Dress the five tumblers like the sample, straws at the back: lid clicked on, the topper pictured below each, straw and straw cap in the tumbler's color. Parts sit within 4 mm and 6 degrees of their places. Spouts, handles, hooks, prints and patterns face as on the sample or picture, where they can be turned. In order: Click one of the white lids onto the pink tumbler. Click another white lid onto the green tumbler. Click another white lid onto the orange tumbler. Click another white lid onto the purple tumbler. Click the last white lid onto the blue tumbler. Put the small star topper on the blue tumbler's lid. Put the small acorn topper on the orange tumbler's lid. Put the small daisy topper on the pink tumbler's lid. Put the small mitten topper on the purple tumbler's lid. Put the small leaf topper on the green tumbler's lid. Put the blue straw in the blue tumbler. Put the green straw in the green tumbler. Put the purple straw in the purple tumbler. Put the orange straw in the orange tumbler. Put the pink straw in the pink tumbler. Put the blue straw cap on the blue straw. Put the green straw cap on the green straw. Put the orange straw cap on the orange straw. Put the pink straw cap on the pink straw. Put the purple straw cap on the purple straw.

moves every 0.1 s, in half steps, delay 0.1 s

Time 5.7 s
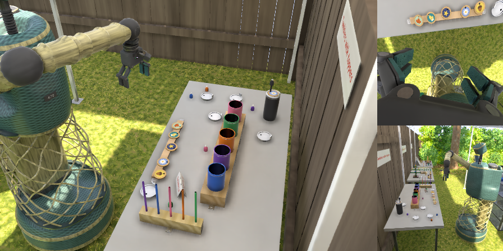C539 R446712586500600500438500421112e382637486

hold
B500500502
B500500508
B500500516
B500500524
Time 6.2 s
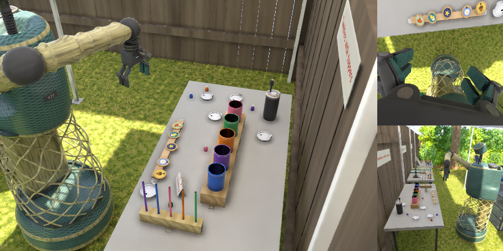C539 R446712588500600501440501420112e384637486

R500500502 B500500531
R500500502 B500500538
R500500502 B500500545
B500500551
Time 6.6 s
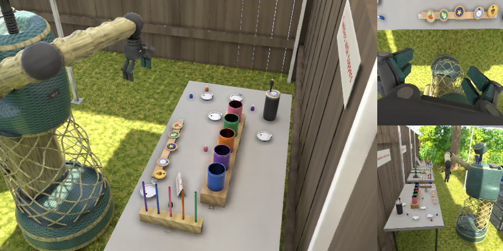C539 R448712602500600501448500415112e395637493

B500500557
R500500502 B500500563
B500500568
B500500571
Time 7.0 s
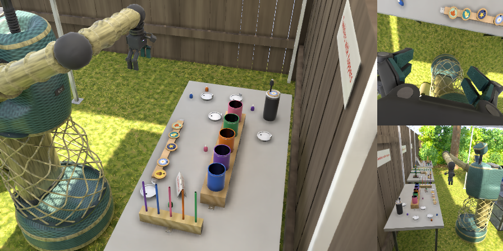C539 R447712627500600501464500407112e414637509

B500500575
B500500578
R500500502 B500500580
B500500581
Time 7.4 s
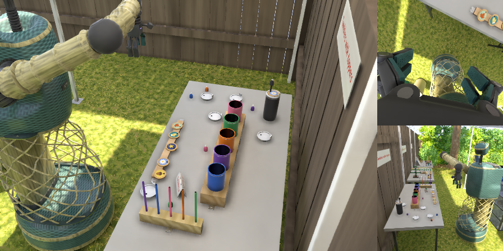C539 R440712658500600500487500401112e434637535

B500500582
B500500582
B500500581
B500500580
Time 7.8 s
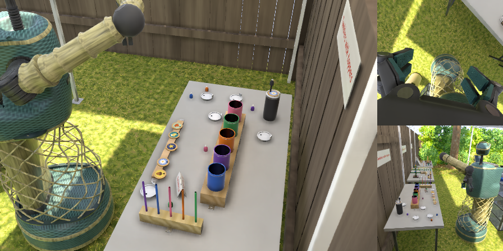C539 R424712688499600500512500401112e450637568

B500500577
B500500574
B500500570
B500500567
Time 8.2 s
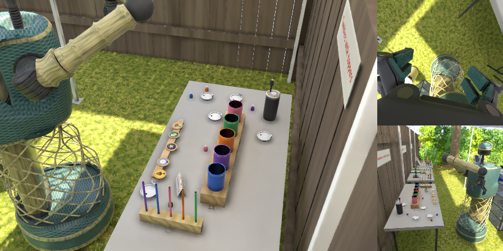C539 R403712712499600500535500406112e456637601

B500500562
B500500556
R500498498 B500500549
B500500542
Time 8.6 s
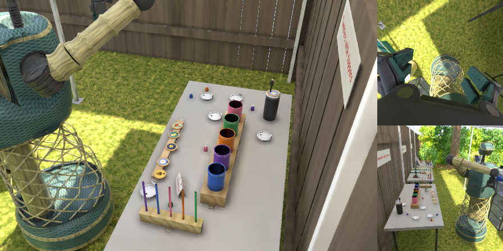C539 R383712727500600500551500414112e455637629

B500500536
B500500529
B500500520
R502500498 B500500513
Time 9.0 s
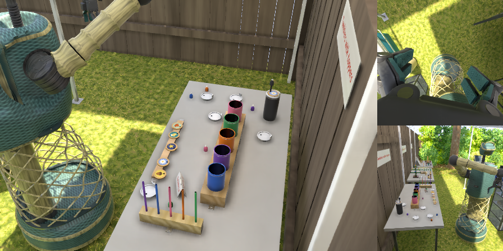C539 R371712733500600500560500420112e452637645

hold
B506500501
B516500500
B528500500
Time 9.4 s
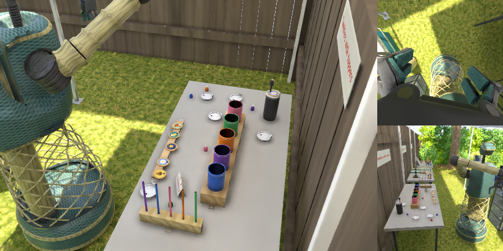C539 R371711734500600500561500421112e452637648

B539500500
B549500500
B555500500
B560500500
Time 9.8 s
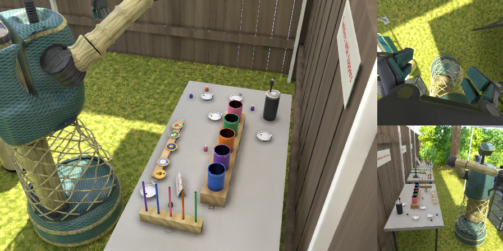C539 R385712746500600500561500421112e465637659

B562500500
B563500500
B559500500
B552500500
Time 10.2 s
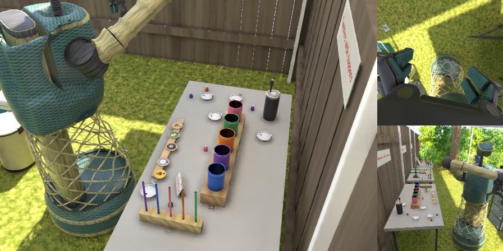C539 R407712763499600500561500421112e487637675

B543500500
B534500500
B522500500
B510500500
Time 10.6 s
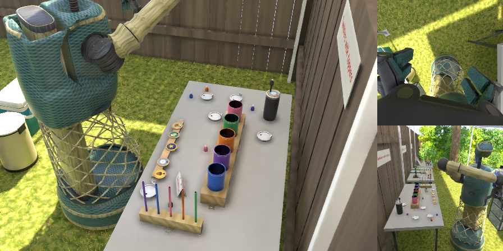C539 R421712774499600500561500421112e502637687

B502500496
B499500488
B499500478
R504500498 B500500468
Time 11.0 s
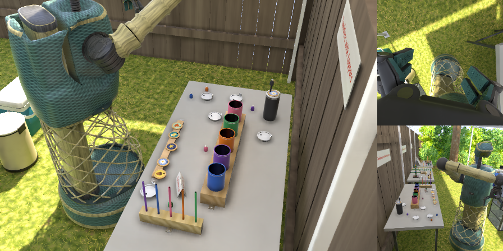C539 R424712773500600500559500420112e504637686

R502500498 B500500459
B499500451
R500500498 B499500445
B500500438
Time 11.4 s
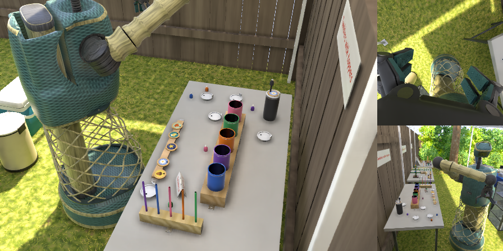C539 R440712764499600500548500412112e508637669

B500500431
B500500427
R500498498 B500500424
B500500421
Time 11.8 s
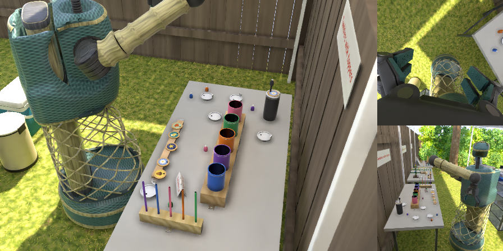C539 R463712745499600500529500404112e508637640

B500500420
B500500420
B500500422
B500500424
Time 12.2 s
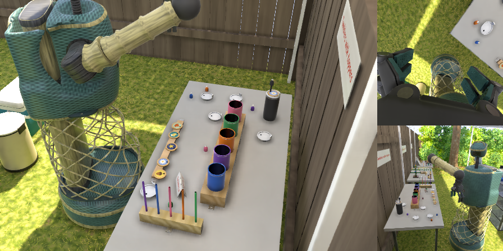C539 R482712719499600500504500400112e501637605

B500500427
B500500432
B500500438
B500500444
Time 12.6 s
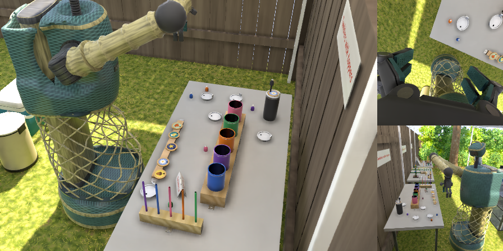C539 R494712692500600501483501402112e487637576

R500500502 B500500452
B500500460
R500500504 B500500469
B500500478
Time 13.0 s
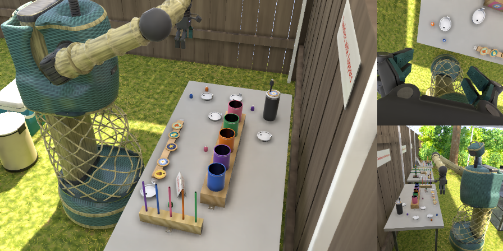C539 R498712673500600501469501405112e475637559

B500500487
R500500502
hold
hold
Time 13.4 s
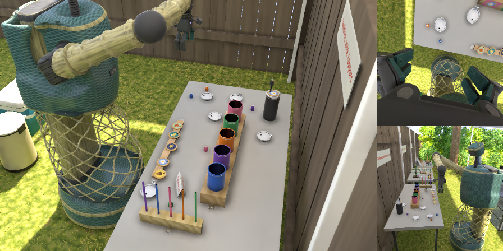C539 R499712669500600501466501406112e470637554

hold
hold
R504510500500498500470
R510524500500496500500
R520544499500494500500
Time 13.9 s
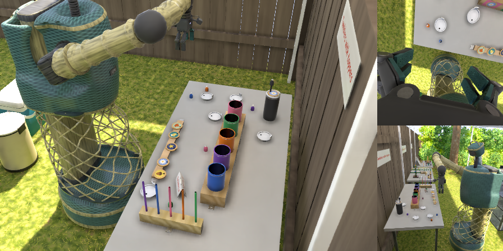C539 R499713669500600501467500406111e471638554

R530560499500490500500
R538582497500488500500
R546596498500486498500
R548604498500484498500
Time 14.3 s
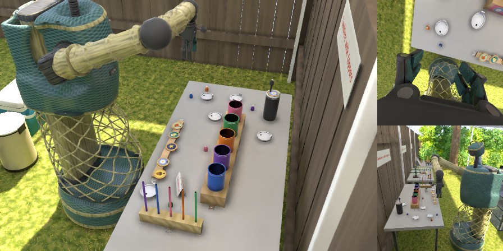C539 R506726669499600500473500404082e475646555

R550606498500482500500
R550608498500482500500
R550608496500484498500
R546604498500484498500
